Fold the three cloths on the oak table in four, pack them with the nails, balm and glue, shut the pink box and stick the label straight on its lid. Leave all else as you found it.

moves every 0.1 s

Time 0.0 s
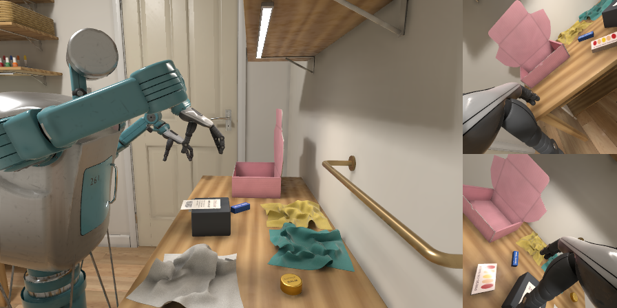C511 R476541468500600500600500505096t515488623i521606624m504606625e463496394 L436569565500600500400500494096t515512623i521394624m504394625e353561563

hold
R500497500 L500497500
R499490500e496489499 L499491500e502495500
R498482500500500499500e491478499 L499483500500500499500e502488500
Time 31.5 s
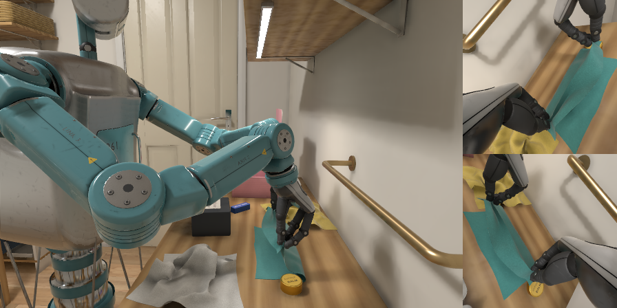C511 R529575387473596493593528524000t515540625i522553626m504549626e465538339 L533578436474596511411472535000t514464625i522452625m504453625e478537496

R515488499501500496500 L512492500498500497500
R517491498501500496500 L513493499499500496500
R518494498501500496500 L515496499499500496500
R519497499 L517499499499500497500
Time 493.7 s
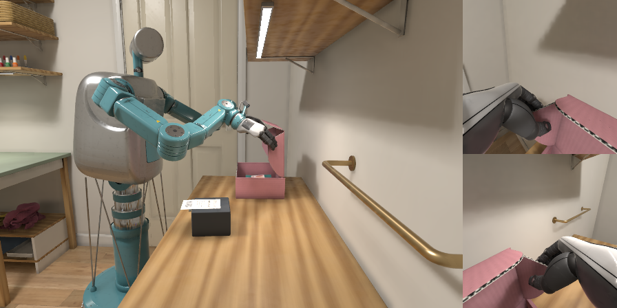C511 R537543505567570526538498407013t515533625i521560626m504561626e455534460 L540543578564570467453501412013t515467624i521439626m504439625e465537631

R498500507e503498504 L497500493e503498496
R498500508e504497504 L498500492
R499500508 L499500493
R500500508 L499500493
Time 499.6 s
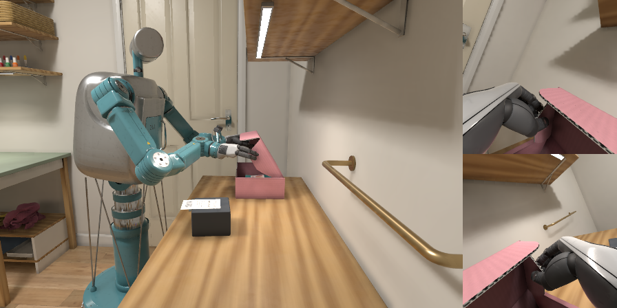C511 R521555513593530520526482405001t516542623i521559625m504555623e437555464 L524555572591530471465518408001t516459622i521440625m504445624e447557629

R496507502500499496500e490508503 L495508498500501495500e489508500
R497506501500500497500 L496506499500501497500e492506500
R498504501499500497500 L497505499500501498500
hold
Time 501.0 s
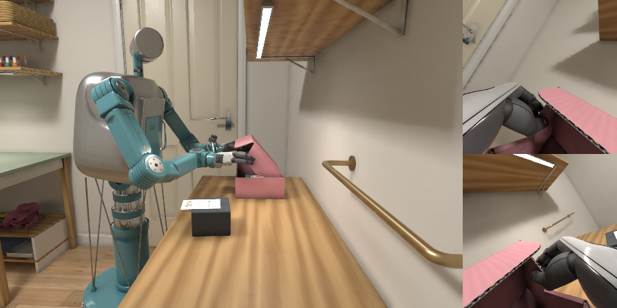C511 R518560513596518520523478405001t515542623i521559625m504555623e432559465 L521559572594517471467521408001t516459623i521440625m504445624e442561629

R496510501499500494500 L496511499500501494500
R496510502499500494500 L496511499500501494500
R497509502500499494500 L496510499500501495500
R497508502500499495500 L497509498500501496500
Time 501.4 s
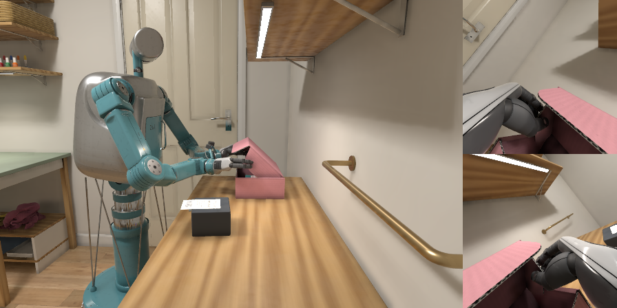C511 R516563513598509519521476405001t515542623i521559625m504555623e430560466 L519563572595509470469524408001t516459623i521440625m504445624e440562629

R498506502500499496500 L498507498500500497500
R499504501 L498505498500500498500
R499502501
R499501501499500500500
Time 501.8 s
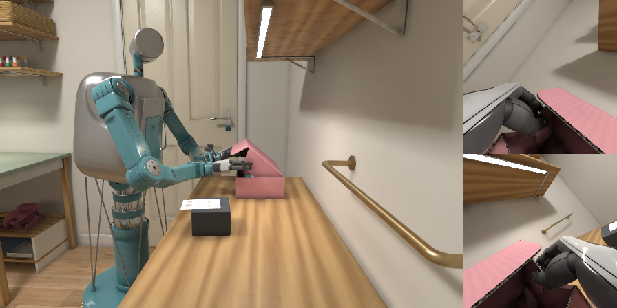C511 R516565513598506520521475405001t515541623i521559625m504555623e430561466 L518564572595505471470525408001t516459623i521440625m504445624e439562628

L500502499500501500500
hold
Rt499506498i499490497
hold
Rt500503499i500495498
R500500500t500501500i501500500
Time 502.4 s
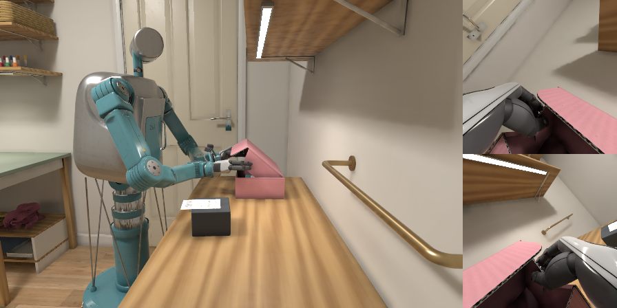C511 R515565513598506519520475405002t515541623i521560625m504555623e430561467 L518564572595505470470525408001t516459623i521440625m504445624e439562628

R500500499t500499500i500501500m500501500
R499500498t500499500i500502500m500502500
Rt500498500i500502500m500503500
Rt500497500i500502500m500503500
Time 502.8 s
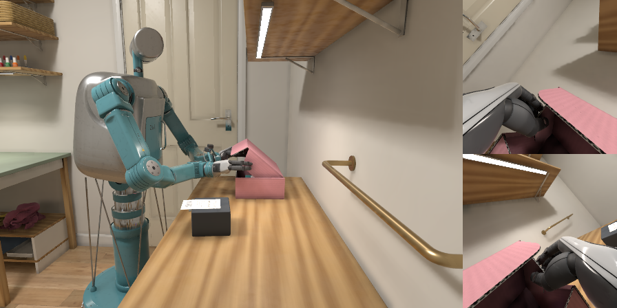C511 R515565512598506520521475405006t515540623i521563626m504557624e429561466 L518564572595505470470525408001t516459623i521440625m504445624e439562628

R500500500t500489501i500508500m500510501 Lt499494498m500501499
Rt500488501i500508499m500510501
Ri500507499m500508501
Rt500495500
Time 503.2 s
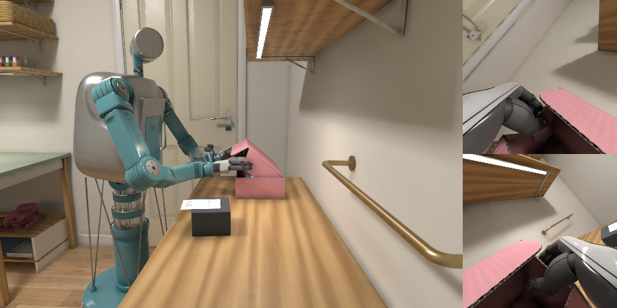C511 R515565512598506520521475405028t515528624i521572625m504568625e429561466 L518564572595505470470525408000t515458623i521441625m504445623e439562628

hold
Rt500498500i500498500
Ri500497500
hold
R497500499t500492500i500506500m500507500
R492500499t500487500i500513500m500513500
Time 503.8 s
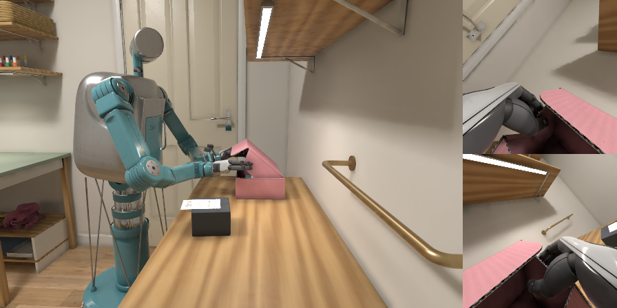C511 R515565512598506520521475405033t515524624i521573625m504570625e429561466 L518564572595505470470525408000t515458623i521441625m504445623e439562628

R483500497t500483500i500518500m500517500
R474499494t500482500i500517500m500517500
R469497492t500486500m500513500e475504487
R467495493499499501500i500504500e475503486
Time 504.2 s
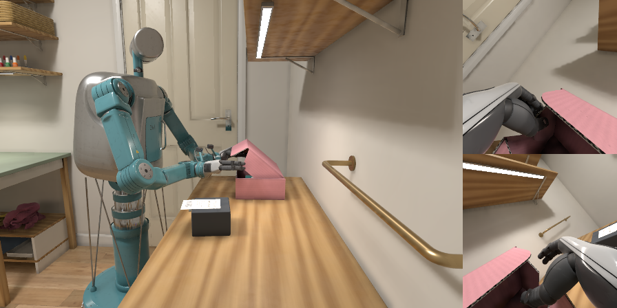C511 R507564511598506520521475406071t515505624i521592625m504589625e422562462 L518564572595505470470525408000t515458623i521442625m504445623e439562628

R471490495498498502500
R478483496497497504500
R487475497496496505500
R496469499495496505500
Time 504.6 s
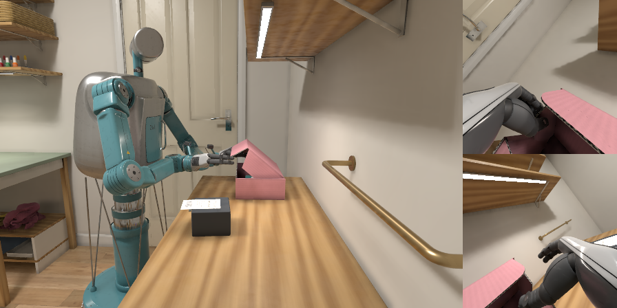C511 R495559509597511523525473407080t515500624i521594625m504594625e416560455 L518564572595505470469525408000t515458623i521442625m504445623e439562628

R503466501494495506500e512489489
R507467502493494508500e516487489
R509472502491493510500e517485489 Lt500494498
R511477504490491512500
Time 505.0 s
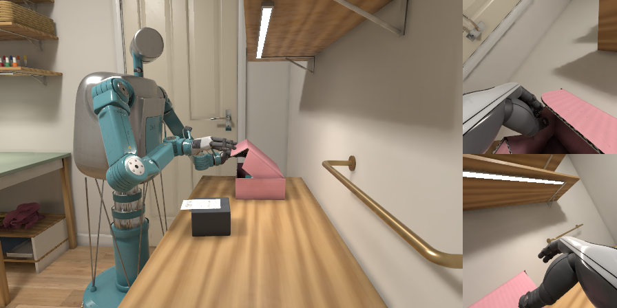C511 R497545509592526530538467414080t515500624i521594625m504594625e422555450 L518564572595505470470525408000t515458623i521442625m504445623e439562628

R514480505489491513500 Lt500496498i500506498m500501500
R517483506489491513500 Lt500498499i500505499m500500501
R519485506489490513500 Lt500497499
R520486507490490513500 Lt500495499i500506498m500501500
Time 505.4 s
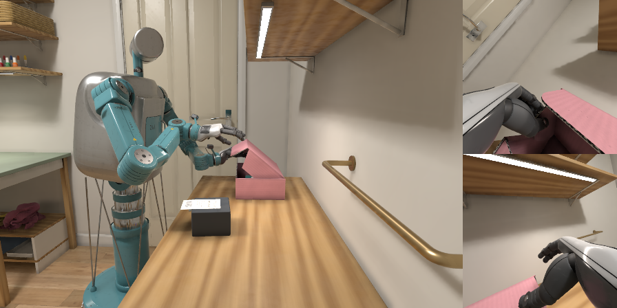C511 R503538512580548535555462426080t515500624i521594625m504594625e431548448 L518564572595505470470525408001t515459623i521442625m504445624e439562628

R520488508490490513500e527478499 Lt500494498i500507498m500502499
R518490509489490513500e526477501 Lt500495498i499506498
R516492509489491513500e523479502 Lt499496498i499505498m500501499
R513495509490491513500e521481504 Lt500495498i499506498
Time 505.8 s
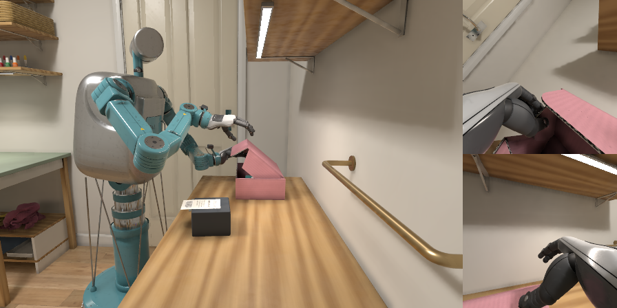C511 R511534516564567536572464440080t515500624i521594625m504594625e442539448 L518564572595505470470525408000t515459623i521442625m504445624e439562628

R511497508489491513500 Lt500497499i500504499m501500500
R510499508489490513500 Li500505499
R509499509490490513500e518478505 Lt500495499i500506498m500501500
R509500508490491513500e518477506 Lt500496499i500505498
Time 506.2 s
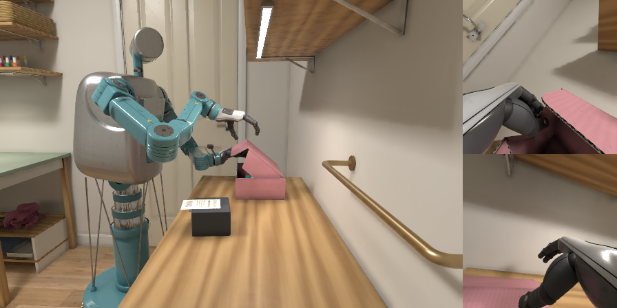C511 R514534519545583532585471457080t515500624i521594625m504594625e450531451 L518564572595505470470525408001t515459623i521442625m504445624e439562628

R508501508489491513500e518479509
R508502509489490513500
R507502510489490513500 Lt500495498i499506498
R507503510489491513500 Lt500494498i499507498m500502499
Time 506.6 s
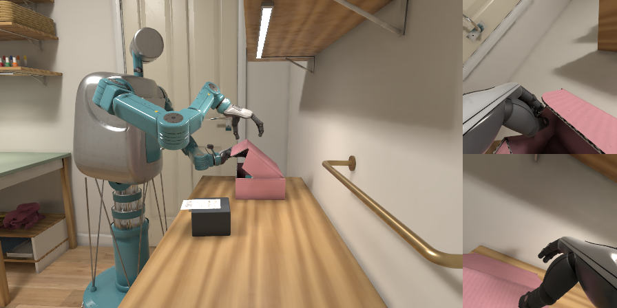C511 R517535523524594522595482473080t515500624i521594625m504594625e457523455 L518564572595505470470525408000t516459623i521442625m504445624e439562628

R506504510490491513500 Lt500495498i499506498
R505505510490491513500 Lt500496499m500501500
R503509511490491512500
R499516513490492511500 Lt500494498
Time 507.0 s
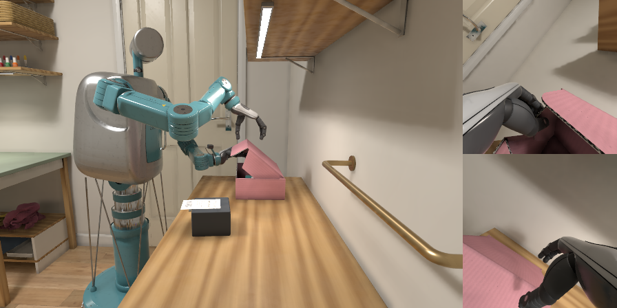C511 R518538527503599509599498488080t515500624i521594625m504594625e463518463 L518564572595505470470525408000t516459623i521442625m504445624e439562628

R496522512492493509500 Lt500493497i500507498m500502499
R496524508495495506500 Lt500492497
R497522504497497504500
R498517501 Lt499496499i500505499m501501500
